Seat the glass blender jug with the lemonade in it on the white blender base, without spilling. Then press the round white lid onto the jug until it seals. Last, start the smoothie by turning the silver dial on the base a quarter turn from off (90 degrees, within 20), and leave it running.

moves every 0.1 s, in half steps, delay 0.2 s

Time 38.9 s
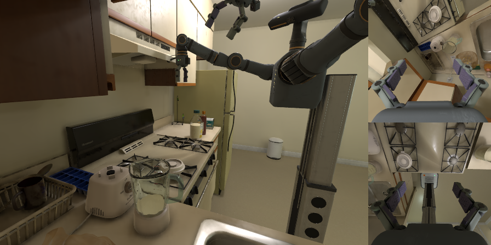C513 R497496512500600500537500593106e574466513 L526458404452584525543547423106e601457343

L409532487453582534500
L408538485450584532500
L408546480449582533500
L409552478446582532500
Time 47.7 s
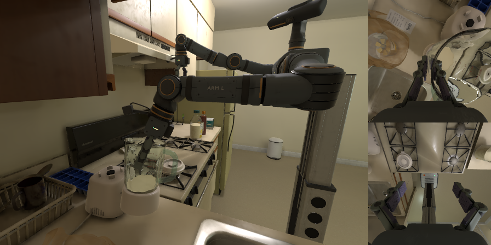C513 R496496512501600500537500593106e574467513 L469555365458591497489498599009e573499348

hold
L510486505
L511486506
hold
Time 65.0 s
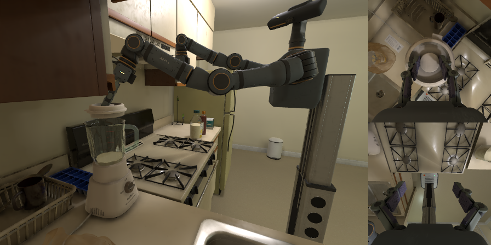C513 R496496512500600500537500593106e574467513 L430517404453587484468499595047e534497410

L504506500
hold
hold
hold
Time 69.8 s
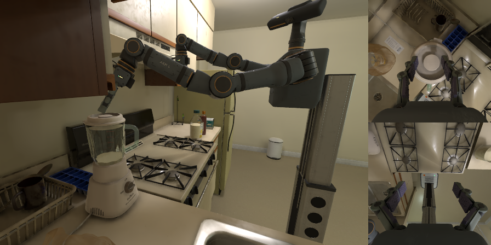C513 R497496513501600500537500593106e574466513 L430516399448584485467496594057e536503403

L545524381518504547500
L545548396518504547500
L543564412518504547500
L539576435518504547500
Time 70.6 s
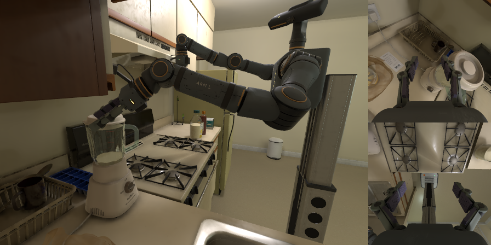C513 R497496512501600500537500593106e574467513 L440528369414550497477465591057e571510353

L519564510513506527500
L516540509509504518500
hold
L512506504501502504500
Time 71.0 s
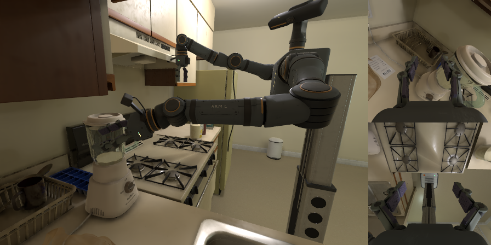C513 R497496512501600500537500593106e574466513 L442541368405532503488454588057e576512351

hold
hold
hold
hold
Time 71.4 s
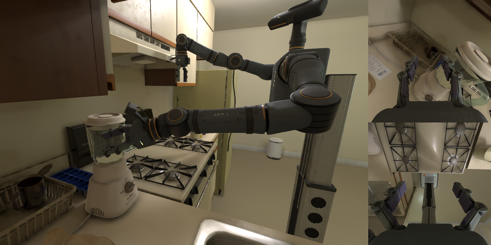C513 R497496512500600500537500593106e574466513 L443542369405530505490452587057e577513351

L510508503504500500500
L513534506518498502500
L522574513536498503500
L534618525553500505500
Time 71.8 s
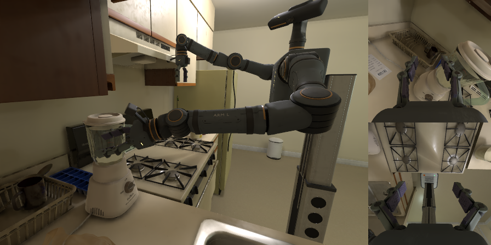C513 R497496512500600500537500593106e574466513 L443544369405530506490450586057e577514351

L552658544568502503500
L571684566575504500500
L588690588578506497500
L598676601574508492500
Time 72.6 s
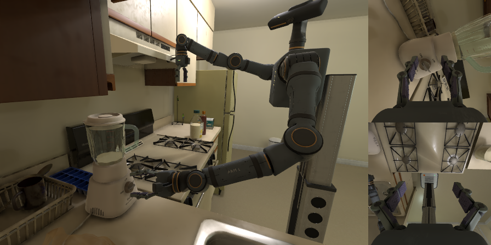C513 R497496513500600500537500593106e574466513 L460589387405520525490408538057e587540369

L514508507
hold
hold
hold
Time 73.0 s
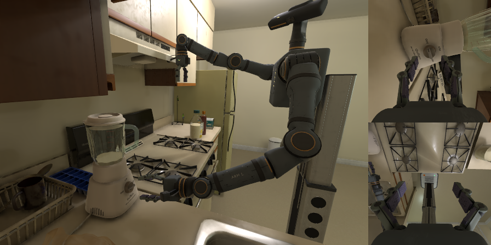C513 R497496512500600500537500593106e574466513 L464595392406520529489405530057e589544373

hold
hold
L503496501
L500494500
hold
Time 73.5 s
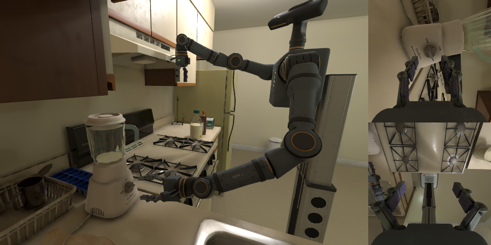C513 R497496513500600500537500593106e574466513 L464595392406520529489405530057e589544372

hold
hold
hold
L488500507498500501497
L470506512499500503496
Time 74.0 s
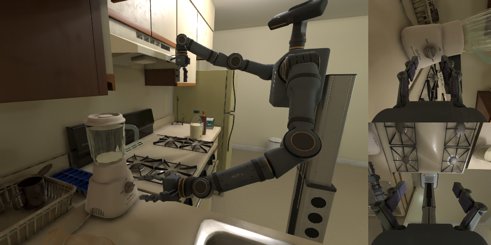C513 R497496512500600500537500593106e574466513 L464594392406520529489405530057e589544372

L457508517
L452510519
L455508518
L461506515
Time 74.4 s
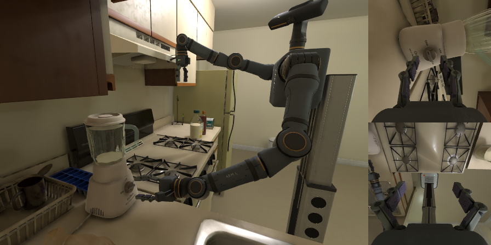C513 R497496512500600500537500593106e574466513 L459596393406519529490405530053e585545376

L477502511
hold
hold
L503496501499500498460
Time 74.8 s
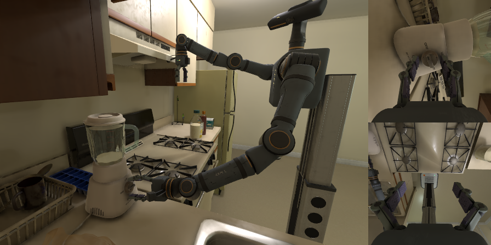C513 R497496513500600500537500593106e574466513 L452597395406519529490405531053e577545383

L503498501499500498460
L503496501500500500460
L503496501500500500460
L503498501500500500490
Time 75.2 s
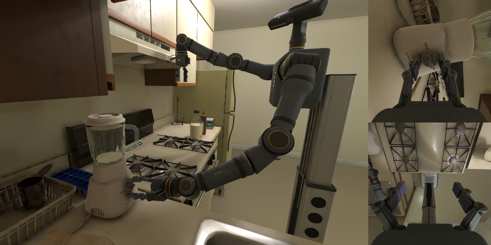C513 R497496512500600500537500593106e574466513 L452597395406520529489405531039e577545383

L503498501500500500490
L503498501500500500490
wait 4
L503498501479504506500
L503498501458508512500
L503498501433514520500
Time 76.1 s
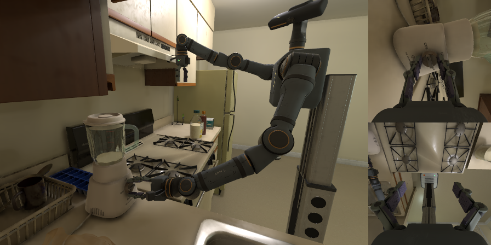C513 R497496512500600500537500593106e574466513 L452597395406520529490405531039e577545383

L503498501414518527500
L503498501400520531500
L503500501391522534500
L502500499387524534500
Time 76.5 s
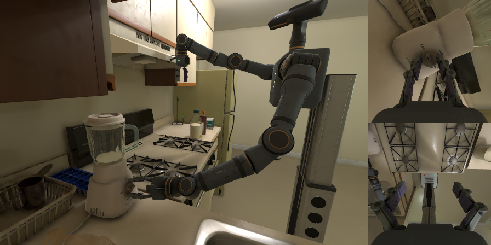C513 R497496513500600500537500593106e574466513 L452597395406520529502422562039e577545383

L502500499385524535500
L502500499390522533500
L502500499398522532500
L502500499413518526500
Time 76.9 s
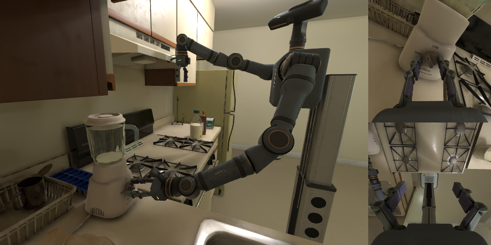C513 R497496513500600500537500593106e574466513 L452597396406520529521465591039e577545383

L502500499429514522500
L501500497454510514500
hold
hold
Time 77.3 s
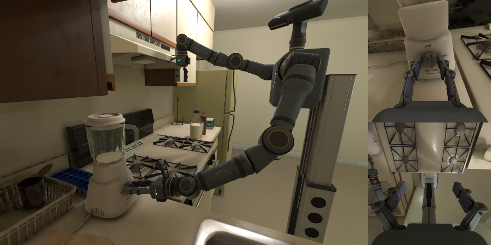C513 R497496513500600500537500593106e574466513 L452597396406519529533520592039e577545384

L501500497496500500500
hold
hold
hold
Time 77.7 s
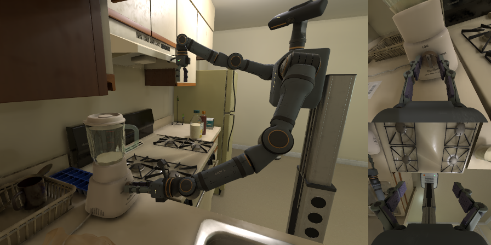C513 R497496513500600500537500593106e574466513 L452597396406519529533527590039e576545384

hold
hold
hold
hold
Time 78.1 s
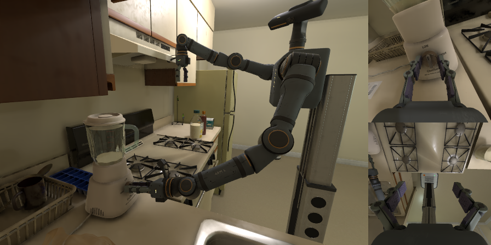C513 R497496513500600500537500593106e574466513 L452597396406519529534527590039e576545384

hold
hold
hold
hold
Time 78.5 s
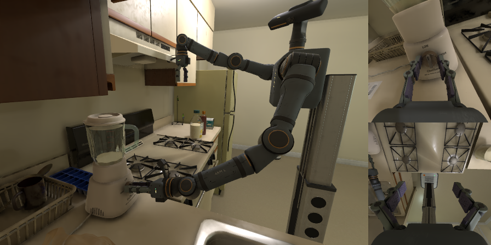C513 R497496513500600500537500593106e574466513 L452597396406519529534527590039e576545383

hold
hold
hold
hold
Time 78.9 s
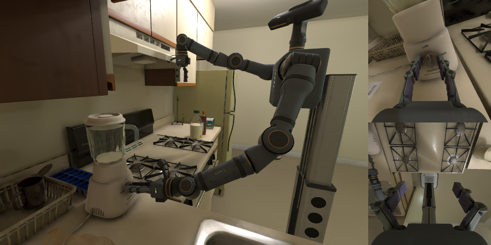C513 R497496513500600500537500593106e574466513 L452597396406519529534527590039e576545383

hold
hold
hold
hold
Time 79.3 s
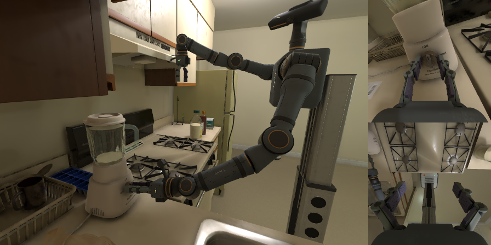C513 R497496513500600500537500593106e574466513 L452597396406519529534527590039e576545383

hold
hold
hold
hold
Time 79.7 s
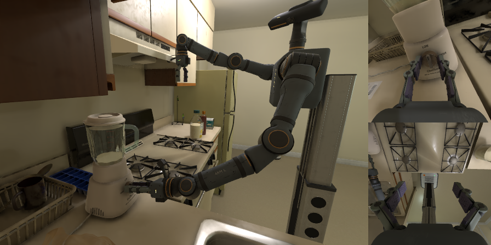C513 R497496513500600500537500593106e574466513 L452597396406519529534527590039e576545383

hold
hold
hold
hold
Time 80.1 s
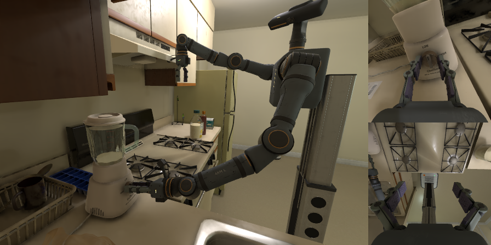C513 R497496513500600500537500593106e574466513 L452597396406519529534527590039e576545383

L501500497
hold
L503498501500500500500
hold
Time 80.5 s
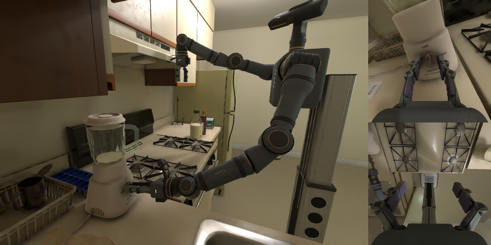C513 R497496513500600500537500593106e574466513 L452597396406519529534527590039e577545383

hold
hold
hold
L503496501
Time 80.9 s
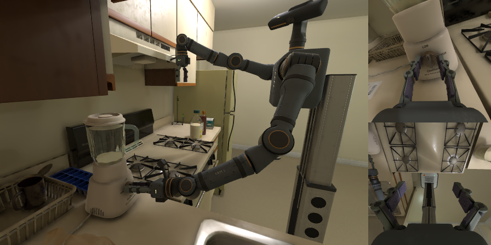C513 R497496512500600500537500593106e574466513 L452597396406519529534527590039e577545383

hold
hold
hold
hold
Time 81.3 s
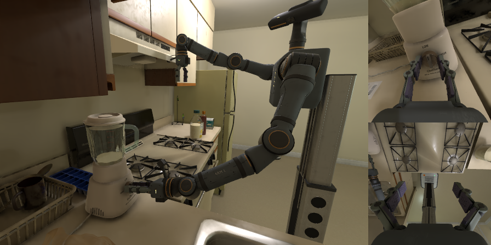C513 R497496512500600500537500593106e574466513 L452597396406519529534527590039e577545383

hold
hold
hold
L503496501500500500515
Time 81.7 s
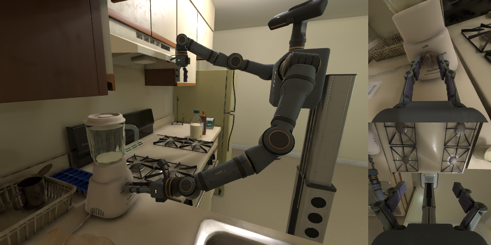C513 R497496513500600500537500593106e574466513 L452597396406519529534527590039e577545383

hold
hold
hold
L508496499
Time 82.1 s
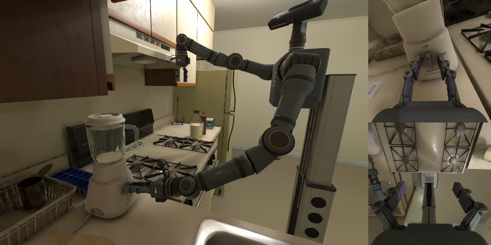C513 R497496512500600500537500593106e574466513 L452597396406519529534527590045e577545383

L519496495
L536494488498498501513
L557488482
L578482475500498500530
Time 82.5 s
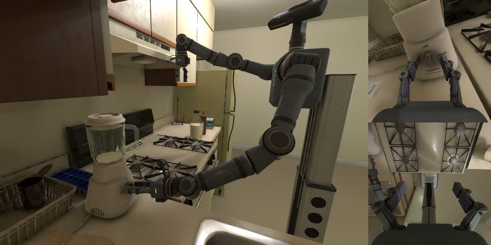C513 R497496513501600500537500593106e574466513 L453597395406520529534527590054e579545381

L589478474500500500500
L591478475500500500530
L576482481500502500500
L557488486
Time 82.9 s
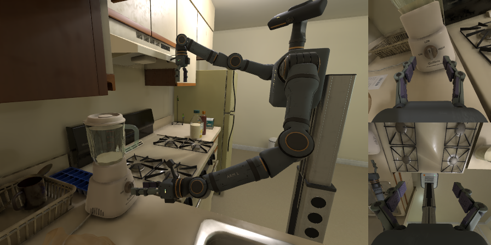C513 R497496512501600500537500593106e574466513 L464595391406520528533527590078e591543371

L534492493
L518494497501502502500
hold
hold
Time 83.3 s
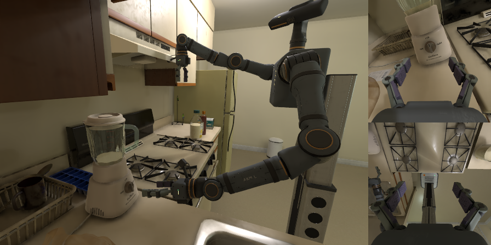C513 R497496512500600500537500593106e574466513 L473593389406521529534527590090e596540365

hold
hold
hold
hold
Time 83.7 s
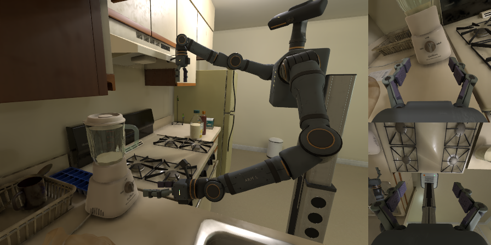C513 R497496512500600500537500593106e574466513 L473593389406520529534527590090e596540365

hold
hold
hold
hold
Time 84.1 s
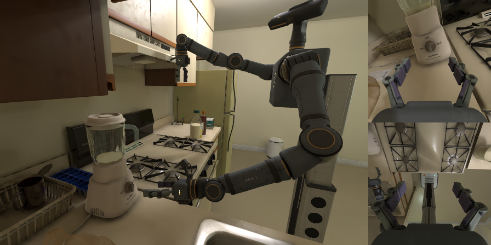C513 R497496512500600500537500593106e574466513 L473593389406520529534527590090e596540365

hold
hold
hold
hold
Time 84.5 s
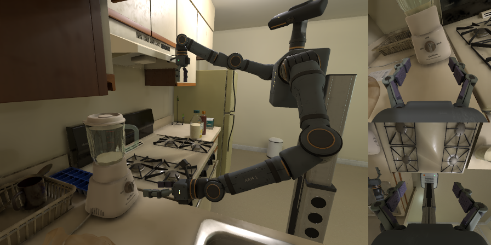C513 R497496512500600500537500593106e574466513 L473593389406520529534527590090e596540365

hold
hold
hold
hold
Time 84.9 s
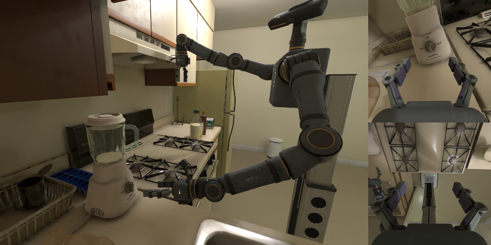C513 R497496512500600500537500593106e574466513 L473593389406520529534527590090e596540365

hold
hold
hold
hold
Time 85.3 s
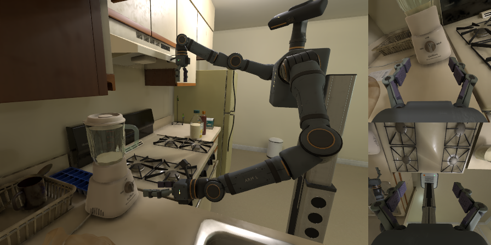C513 R497496512500600500537500593106e574466513 L473593389406520529534527590090e596540365

hold
hold
hold
hold
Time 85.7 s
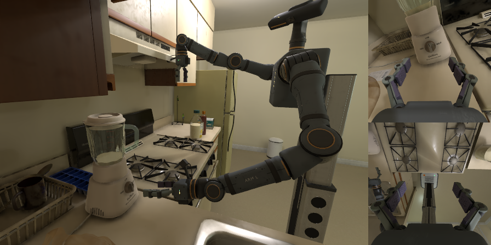C513 R497496512500600500537500593106e574466513 L473593389406520529534527590090e596540365

hold
hold
hold
hold
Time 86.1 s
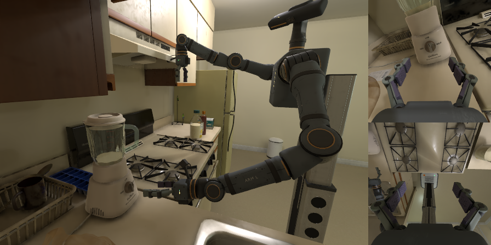C513 R497496512500600500537500593106e574466513 L473593389406520529534527590090e596540365

hold
hold
hold
hold
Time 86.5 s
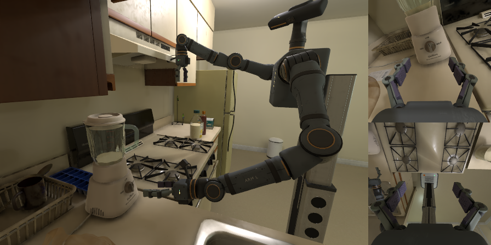C513 R497496512500600500537500593106e574466513 L473593389406520529534527590090e596540365

done
